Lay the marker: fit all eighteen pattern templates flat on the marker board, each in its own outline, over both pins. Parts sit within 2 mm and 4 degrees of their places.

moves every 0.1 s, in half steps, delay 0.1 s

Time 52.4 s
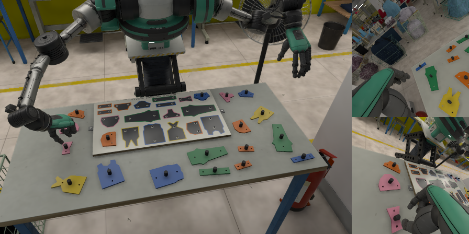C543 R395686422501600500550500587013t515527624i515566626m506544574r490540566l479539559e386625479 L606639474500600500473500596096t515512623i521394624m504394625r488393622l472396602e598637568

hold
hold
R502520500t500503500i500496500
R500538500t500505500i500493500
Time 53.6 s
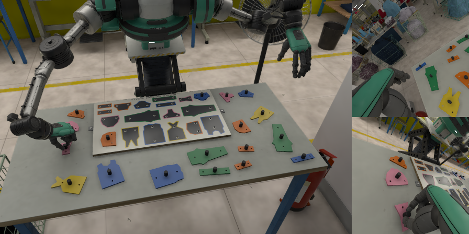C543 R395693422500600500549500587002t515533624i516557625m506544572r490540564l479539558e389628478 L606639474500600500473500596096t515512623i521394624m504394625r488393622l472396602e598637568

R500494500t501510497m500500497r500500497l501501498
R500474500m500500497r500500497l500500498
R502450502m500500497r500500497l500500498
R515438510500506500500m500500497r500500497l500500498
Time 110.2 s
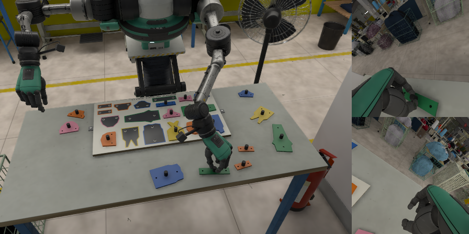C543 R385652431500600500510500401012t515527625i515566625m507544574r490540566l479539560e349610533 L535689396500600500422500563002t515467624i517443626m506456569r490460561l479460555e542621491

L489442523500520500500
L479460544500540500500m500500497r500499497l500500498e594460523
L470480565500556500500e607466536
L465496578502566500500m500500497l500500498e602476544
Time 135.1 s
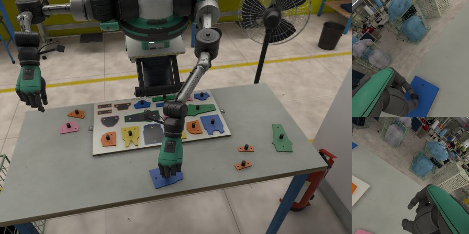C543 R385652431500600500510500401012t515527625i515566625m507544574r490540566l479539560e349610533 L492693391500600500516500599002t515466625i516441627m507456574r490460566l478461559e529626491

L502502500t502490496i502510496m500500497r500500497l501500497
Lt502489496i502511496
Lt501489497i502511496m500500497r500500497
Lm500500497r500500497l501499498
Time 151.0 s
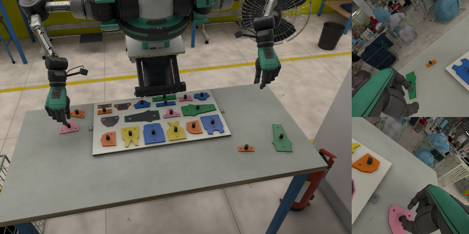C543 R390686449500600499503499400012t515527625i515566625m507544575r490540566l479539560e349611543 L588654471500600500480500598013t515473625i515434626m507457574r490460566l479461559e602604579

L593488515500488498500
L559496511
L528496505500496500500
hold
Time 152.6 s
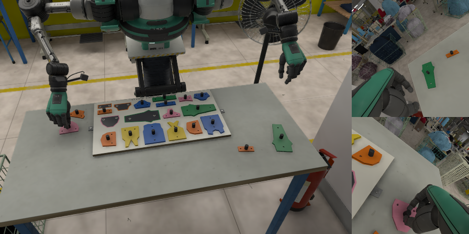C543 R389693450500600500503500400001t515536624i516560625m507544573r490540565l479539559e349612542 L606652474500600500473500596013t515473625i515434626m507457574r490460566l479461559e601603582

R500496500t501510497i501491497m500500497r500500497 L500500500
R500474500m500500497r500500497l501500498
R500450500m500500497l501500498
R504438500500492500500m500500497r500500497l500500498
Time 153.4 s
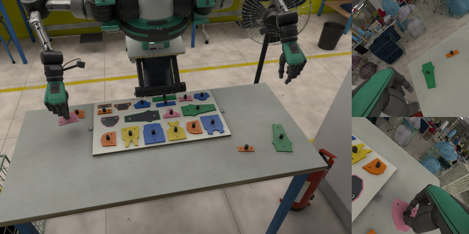C543 R393680451500600500528500404001t515536624i516560625m507544566r490541558l479539553e349609546 L606652474500600500473500596013t515473625i515434626m507457574r490460566l479461559e601603582

R530500503500430500500e498504480
R532500504500432500500e499510470
R534498504500432500500m500501498r500501499l500501499e498510468
R532500506500430500500
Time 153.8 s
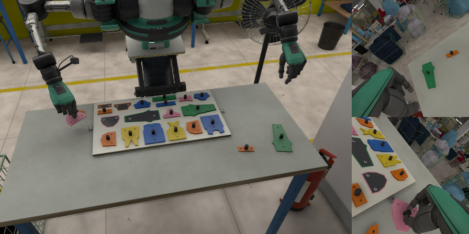C543 R399680452500600500569500428001t515536624i516560625m507545564r490541557l478541552e349610540 L606652474500600500473500596013t515473625i515434626m507457574r490460566l479461559e601603582

R532498506500430500500
R532502506500430500500r499501499l500501500
R532500506500430500500
R532500506500432500500
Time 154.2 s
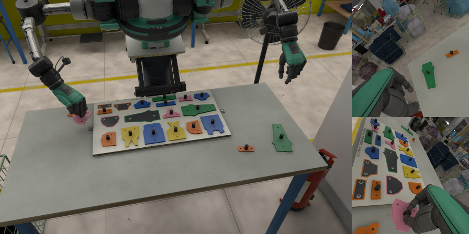C543 R406680453500600500597500475001t515536624i516560625m507545562r490542556l478542551e349611530 L606652474500600500473500596013t515473625i515434626m507457574r490460566l479461559e601602582

R532498506500432500500
R532500506500432500500
R532500506500432500500
R532500506500432500500
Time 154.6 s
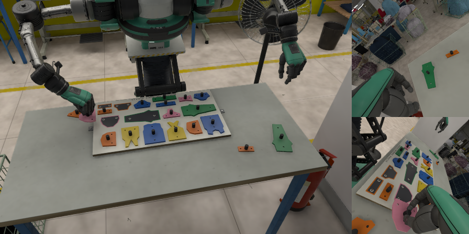C543 R413680454500600500597500523001t515536624i516560625m507545562r489542556l478542551e353611517 L606652474500600500473500596013t515473625i515434626m507457574r490460566l479461559e601602582

R534498504502430500500
R534500504502430500500
R534500506500432500500
R532500506500432500500e537498440
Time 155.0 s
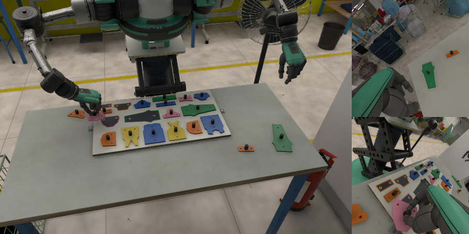C543 R420680455500600500575500566001t515536624i516560625m507545562r489542556l478542551e359612503 L606652474500600500473500596013t515473625i515434626m507457574r490460566l479461559e601602582

R532498506500432500500e539494442
R532498506500432502500e543496443
R532500506500432502500e544498447
R532498506500432500500
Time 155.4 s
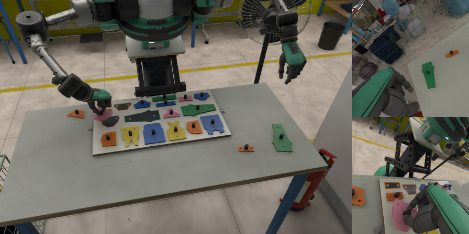C543 R425680456500600500541500591001t515536624i516560625m507545562r489542556l478542551e368611491 L606652474500600500473500596013t515473625i515434626m507457574r490460566l479461559e601603582

R532500506500436500500
R524512505500450500500
R516524502500468500500
R506530501500486500500
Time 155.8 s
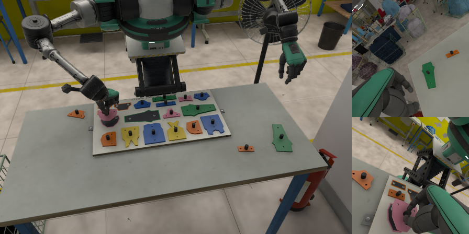C543 R430683456500600500506500600001t515536624i516560625m507545562r489542556l478542551e375612484 L606652474500600500473500596013t515473625i515434626m507457574r490460566l479461559e601603582

R502530502
R500520502
hold
R500500500500500500500
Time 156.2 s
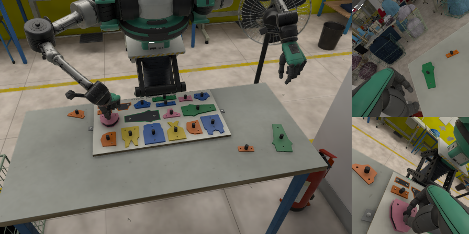C543 R431687456500600500504500600001t515536624i516560625m507545562r489542556l478542551e376614484 L606652474500600500473500596013t515473625i515434626m507457574r490460566l479461559e601603582

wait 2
R500498500500498500500
R500500502
R500504502500498500500
R500508502
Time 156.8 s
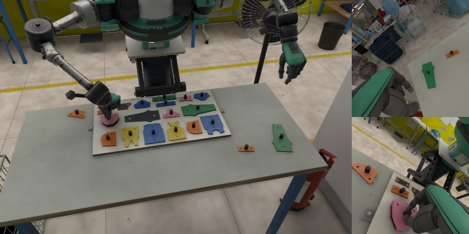C543 R430687457500600500503500600001t515536624i516560625m507545562r489542556l478542551e376614483 L606652474500600500473500596013t515473625i515434626m507457574r490460566l479461559e601603582

R500510500
R500512500
R500512500e504498496
R500510500
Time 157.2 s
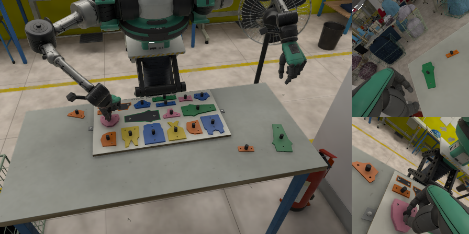C543 R430690457500600500503500600001t515536624i516560625m507545562r489542556l478542551e377615483 L606652474500600500473500596013t515473625i515434626m507457574r490460566l479461559e601603582

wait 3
R500500500t500505499i501495499
Rt500501500i500499500
R500502500t500499500i500501500
Rt500498500i500501500
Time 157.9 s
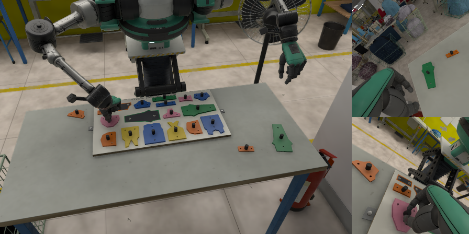C543 R431690457500600500503500600003t515535624i515562625m507545562r489542556l478542551e377614483 L606652474500600500473500596013t515473625i515434626m507457574r490460566l479461559e601603582

Rt500498500i500502500
R500496500t500497500i500502500
R500478500t500496500i499504500
R500458500t500495500m500499503r500499502l500499502
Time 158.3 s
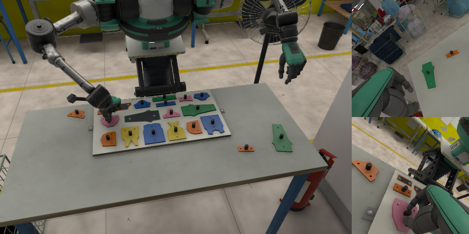C543 R431689457500600500503500600007t515532624i515564625m507545562r489542556l478542551e377614483 L606652474500600500473500596013t515473625i515434626m507457574r490460566l479461559e601603582

R494454503500508500500t500496500i500501500m500499504r500499504l500499503
R487462505500520500500t500497500m499499508r501497505l501498505
R477478507500542500500m499499504r500499506l501499503
R469492510500560500500i499500500m500500502
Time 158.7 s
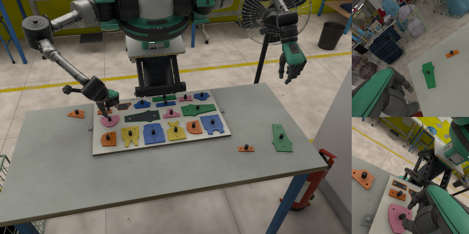C543 R427681458500600500523500597011t515528624i515566625m506544569r490540562l478540556e372612487 L606652474500600500473500596013t515473625i515434626m507457574r490460566l479461559e601603582

R460500514500568500500i499500500m500500502r500501503l500500502e443496562
R460500516500570500500r500500502e444494568
R462498514500570500500r500500502
R462498514500570500500m500500502r500500502l501500502
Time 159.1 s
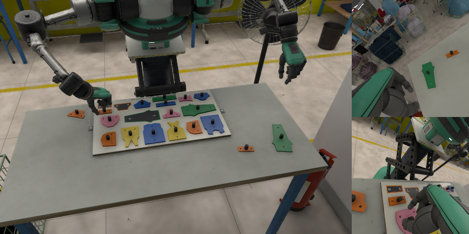C543 R421681460500600500562501579012t515528624i515566625m506543571r490540565l478540558e361611501 L606652474500600500473500596013t515473625i515434626m507457574r490460566l479461559e601603582

R462500514500568498500m500500502
R460500515500568498500m500500502
R460500514500570500500m500500502l500499501
R462498514500570500500m500500502
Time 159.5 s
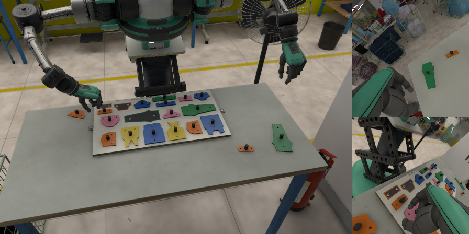C543 R413682463500600500592500540011t515528624i515566625m506543573r490540566l479540559e352611518 L606652474500600500473500596013t515473625i515434626m507457574r490460566l479461559e601603582

R462498514498568500500
R462500514498568500500e481500594
R462500514500570500500e491502592
R462500514500570500500e498502590
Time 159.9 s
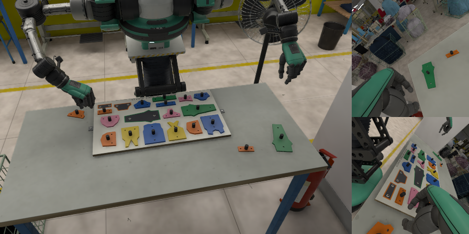C543 R404681466500600500599500486011t515528624i515566625m507543574r490540566l478539560e349611537 L606652474500600500473500596013t515473625i515434626m507457574r490460566l479461559e601603582

R462500516500568500500
R462498514498568500500
R462498514500570500500
R464502514500566500500
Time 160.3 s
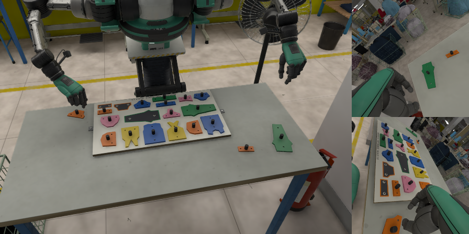C543 R396681469500600500580500441011t515528624i515566625m507543574r490540566l478539560e350609554 L606652474500600500473500596013t515473625i515434626m507457574r490460566l479461559e601603582

R473518511500550500500
R483532506500532500500e504496519
R492528503500516500500e499500506
hold
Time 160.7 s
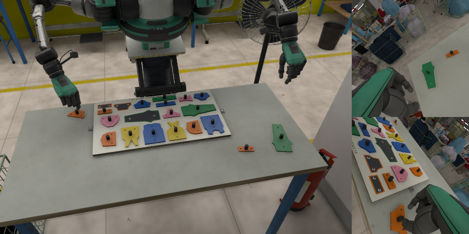C543 R393686470500600500566500425011t515528624i515566625m507543574r490540566l478539560e351607560 L606652474500600500473500596013t515473625i515434626m507457574r490460566l479461559e601603582

R500502502
hold
R500502500t500503500i500497500
R498522502t501505500i501495500
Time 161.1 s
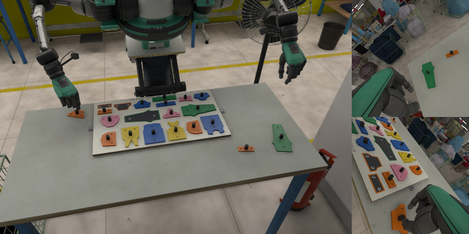C543 R393686470500600500567500425011t515528624i515566626m507543574r490540566l478539560e351607560 L606652474500600500473500596013t515473625i515434626m507457574r490460566l479461559e601602582

R495540506i501494500
R495536506t500505500i501494500
R498520502t500504500i501495500
R498508500t500504500i501494500
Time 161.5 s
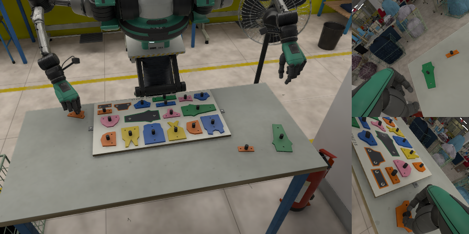C543 R392693471500600500567500425002t515534625i516559626m506543574r490540566l478539560e351607557 L606652474500600500473500596013t515473625i515434626m507457574r490460566l479461559e601602582

Rt500503499i500496499
Rt501507497i501492497m500500498r500500498l501500498
Rt501510496i501490496m500500497r500500497
Rm500500497l501501497
R502500500500500498500t501511497i501490497m500500497r500500497
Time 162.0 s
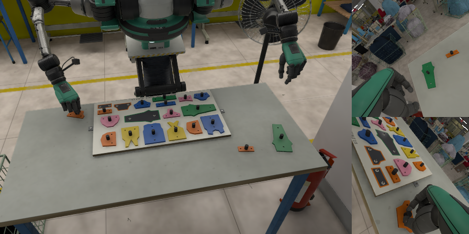C543 R392693471500600500567500425001t515534624i516558625m507543571r490540563l479539557e350607557 L606652474500600500473500596013t515473625i515434626m507457574r490460566l479461559e601602582

Rm500500497r500500497l501500497
Rm500500497r500500497l500500498
R500496500
R498474500m500500497r500500497l500500498
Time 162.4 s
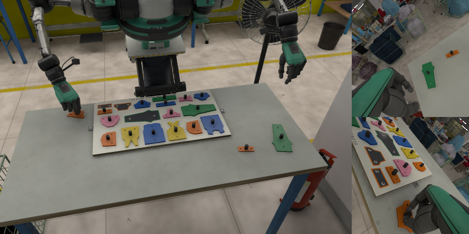C543 R393693471500600500567500425001t515534624i516558626m507544568r490540560l479540555e350607557 L606652474500600500473500596013t515473625i515434626m507457574r490460566l479461559e601602582

R500450500
R504438500500492500500e507502523
R510442501500480500500m500500497r500501498l500501498e505510513
R518462502500460500500
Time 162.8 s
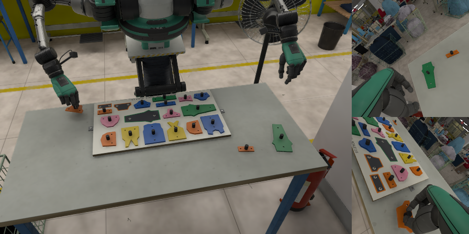C543 R393682471500600500571500430001t515534624i516558626m507544566r490540558l479540553e352607561 L606653474500600500473500596013t515473625i515434626m507457574r490460566l479461559e601603582

R526482503500442500500
R532496506502432500500m500501498r499501499l500501499
R532500506502432500500
R532500506500432500500
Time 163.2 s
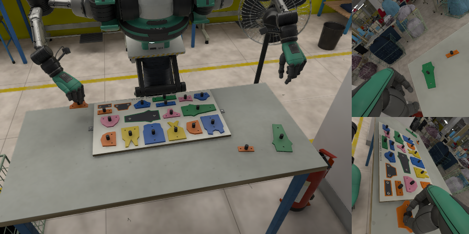C543 R400680472500600500596500472002t515535624i516558626m507545563r490542557l478541551e350610552 L606652474500600500473500596013t515473625i515434626m507457574r490460566l479461559e601603582

R532500506500432500500r500502499
R534500506500432500500
R534500506500432500500
R532500506500432500500
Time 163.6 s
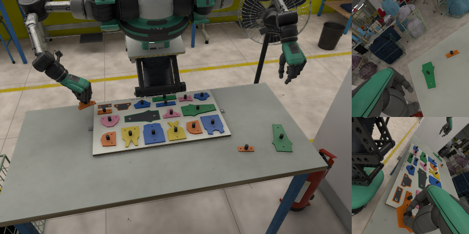C543 R407680474500600499598500520002t515535624i516558626m507545563r490543556l478541551e349611538 L606652474500600500473500596013t515473625i515434626m507457574r490460566l479461559e601603582

R532500506502432500500
R532500506502432500500
R531498508500432500500
R531500508500432500500
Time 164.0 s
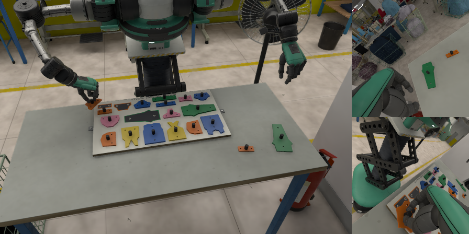C543 R412680475500600500581500559002t515535624i516558626m507545563r490543556l478541551e351611523 L606652474500600500473500596013t515473625i515434626m507457574r490460566l479461559e601603582

R534500506500434500500
R532500506500434500500e527496427
R532498506500432500500e530496431
R532498506500432502500e534496431
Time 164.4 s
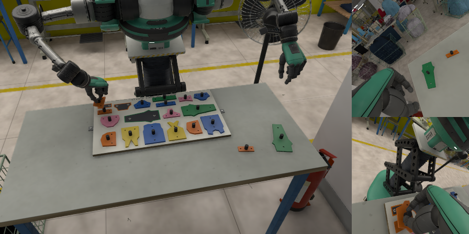C543 R419680476500600500539500592002t515535624i516558626m507545563r490543556l478541551e356611509 L606652474500600500473500596013t515473625i515434626m507457574r490460566l479461559e601603582

R533502508502432502500
R534498506500432500500
R532498506500432500500
R531500508500434500500
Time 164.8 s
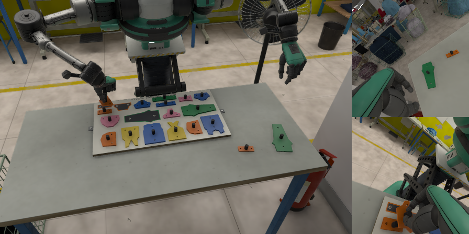C543 R426680477500600500491500600002t515535624i516558626m507545563r490543556l478541551e364612496 L606652474500600500473500596013t515473625i515434626m507457574r490460566l479461559e601603582

R531500508500434500500e544496449
R533498508500432500500e546494451
R533498508500432500500e550496453
R534500506500432500500e549498457
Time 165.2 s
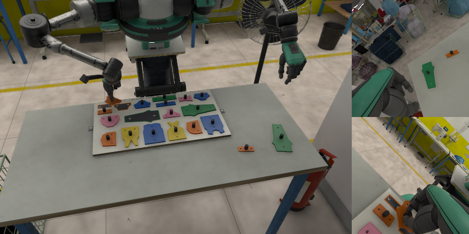C543 R433680479500600500446500584002t515535624i516558626m507545563r490543556l478541551e374611485 L606652474500600500473500596013t515473625i515434626m507457574r490460566l479461559e601603582

R532500506500432500500e549498461
R531498508500432500500e551486464
R529500507500436500500e554474466
R524512505500452500500
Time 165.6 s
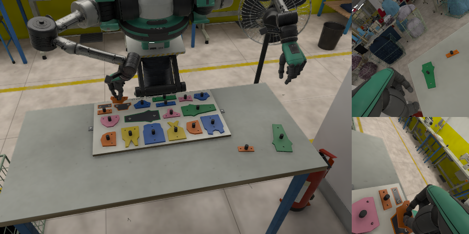C543 R438680480500600500416500555002t515535624i516558626m507545563r490543556l478541551e384609478 L606652474500600500473500596013t515473625i515434626m507457574r490460566l479461559e601603582

R514526504500468500500
R506534503
R502532500
R500520500500500500500
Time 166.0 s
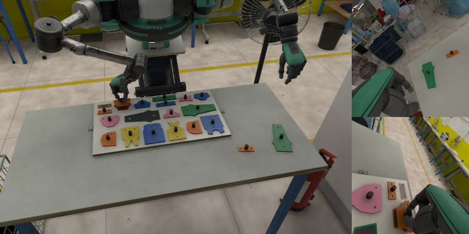C543 R440686480500600500409500542002t515535624i516558626m507545563r490543556l478541551e389610475 L606652474500600500473500596013t515473625i515434626m507457574r490460566l479461559e601603582

hold
hold
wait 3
R498500500
hold
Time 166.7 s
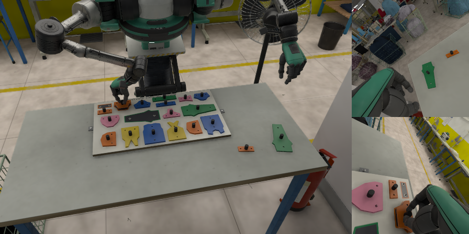C543 R440687480500600500409500542002t515535624i516558626m507545563r490543556l478541551e389611475 L606652474500600500473500596013t515473625i515434626m507457574r490460566l479461559e601603582

R498504502
R498508502
R498512500
R500512500
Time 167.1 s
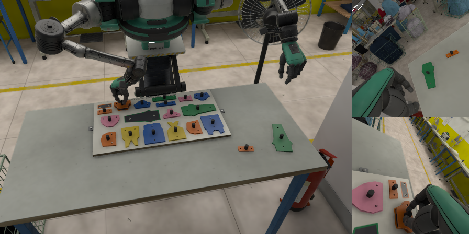C543 R440689480500600500409500542002t515535624i516558626m507545563r490543556l478541551e389612475 L606652474500600500473500596013t515473625i515434626m507457574r490460566l479461559e601603582

R500512500
hold
R500502500
hold
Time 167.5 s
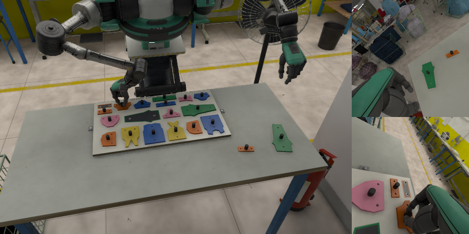C543 R440690480500600500409500542002t515535624i516558626m507545563r490543556l478541551e389612475 L606652474500600500473500596013t515473625i515434626m507457574r490460566l479461559e601603582

Rt502510497i502489496
Rt502508498i502491497 L500500500500502500500
R500502500t501504499i501496499 L499508492500508500500
Rt499500500i500501500 L498520480500516500500
Rt499499500 L499540458500536500500
Rt500498500i499502500 L497560437500554500500
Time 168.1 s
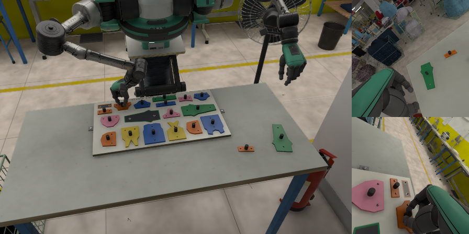C543 R440690480500600500409500542003t515534624i516559626m507545563r490543556l478541551e389613475 L606655471500600500481500598013t515473625i515434626m507457574r490460566l479461559e602605578

R500502500t500498500i499502500 L497572423500566500500
R500500500t500496500i499505500m500500501 L497572421500568500500
R500482500t500495500i499507500m500500502r500500503l501498503 L497566421498568498500
R500462500i499505500m500499507r500498506l501498505 L497560423498568498500
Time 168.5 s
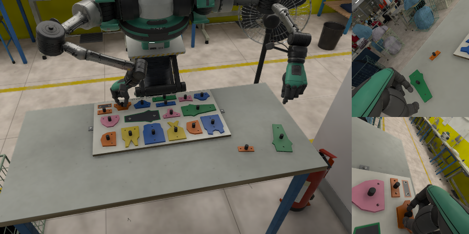C543 R440690480500600500409500542010t515529624i515564626m507545563r490543556l478541551e389612475 L605671454500600501531499595013t515473625i515434626m507457574r490460566l479461559e603616558

R496454498500508500500t500498500i500502500m500499505r500496505l500499504 L497554423498568498500e471548372
R493460493500516500500m499499507r500498505l500500502 L497548425498566498500
R483474486500532500500m499500505r500501503l500500502 L497546437498554498500
R474488479500550500500m500500505r500501503e467496520 L497552459498538498500
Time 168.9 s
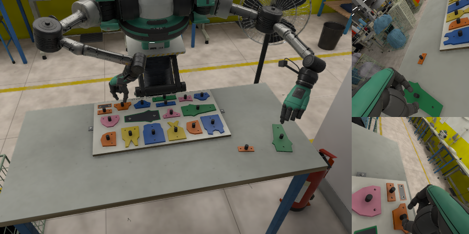C543 R439682479500600500413500549012t515527624i515566626m506543570r490540562l478540556e385609477 L604680440500600500567500575013t515473625i515434626m507457574r490460566l479461559e595625531

R469492474500564500500m500500502r500500502e461496526 L500540480498520498500
R469490474500568500500m500500502l500500502e461496528
R471484474500568500500r500499501
R469482474500566500500
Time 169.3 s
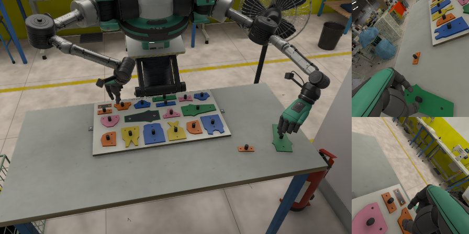C543 R432680473500600500447500585012t515527624i515566626m506543574r490540565l478539558e377609483 L604687436500600500576500565013t515473625i515434626m507457574r490460566l479461559e590627524

R469480472500566500500r500500501l501500501 L502500500
R469480472500566500500
R469478474500566500500
R469478474500566500500e468494535
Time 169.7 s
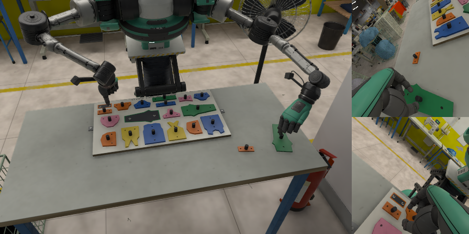C543 R426676468500600500492500600012t515527624i515566626m506543574r490540566l479539559e369609490 L604687436501600500576500565013t515473625i515434626m507457574r490460566l479461559e590627524

R469480474500566500500e467492539
R471480472498566500500
R471480472498566500500
R469480474500566500500
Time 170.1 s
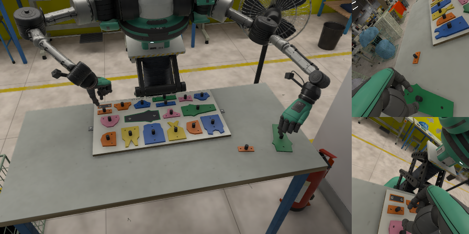C543 R420671462500600500538500592012t515527624i515566626m506543574r490540566l479539559e362608498 L604687436501600500575500566013t515473625i515434626m507457574r490460566l479461559e590627524

R469480474500566500500
R469480472500566500500
R469480472500564500500
R469480472500564500500
